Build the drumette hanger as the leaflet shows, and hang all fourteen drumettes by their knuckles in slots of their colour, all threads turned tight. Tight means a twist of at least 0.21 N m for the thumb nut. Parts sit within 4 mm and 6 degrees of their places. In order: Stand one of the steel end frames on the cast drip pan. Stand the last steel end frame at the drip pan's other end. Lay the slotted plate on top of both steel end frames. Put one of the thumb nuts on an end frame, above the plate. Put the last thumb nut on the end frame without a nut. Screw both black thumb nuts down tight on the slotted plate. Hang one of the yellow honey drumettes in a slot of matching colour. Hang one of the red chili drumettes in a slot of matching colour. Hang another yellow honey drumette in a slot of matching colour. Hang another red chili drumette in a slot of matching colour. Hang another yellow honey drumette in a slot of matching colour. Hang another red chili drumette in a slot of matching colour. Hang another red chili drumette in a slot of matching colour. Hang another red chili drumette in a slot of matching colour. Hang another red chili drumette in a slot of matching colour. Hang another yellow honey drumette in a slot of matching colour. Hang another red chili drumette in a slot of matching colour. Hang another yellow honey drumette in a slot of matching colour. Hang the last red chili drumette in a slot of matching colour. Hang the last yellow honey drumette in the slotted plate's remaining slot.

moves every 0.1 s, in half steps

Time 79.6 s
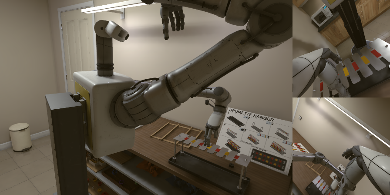C515 R523485449513596526541471586104t508482629i525620631m506621631r489621627e571483369 L590617483509599509561487578103t509510633i525392636m507390636r490457571e523559528

L487494507500498500500t501495501i500499500m500505500
L470486519500496500500t501492501i500502499m500511500
L447484535500492500500t502490501i500506499m500512500
L423488553498490502500t502490500i500508499m500510500
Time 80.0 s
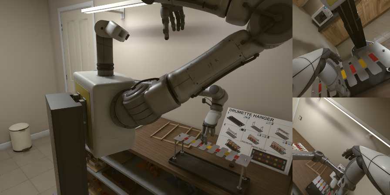C515 R524485449512596526541471586104t508482629i525620631m506621631r489621627e571483369 L585615486509599510559486580089t510503634i525396636m507399635r490457571e519559536

L404496567498488504500t502490500i501508500m500510500e429510599
L394500574497486506500t502490500i501509500m500510500e413510602
L392504574497484506500t502490500i500510500m500511500e405510597
L392506574497482506500t502490500i500511500m500511500e398510590
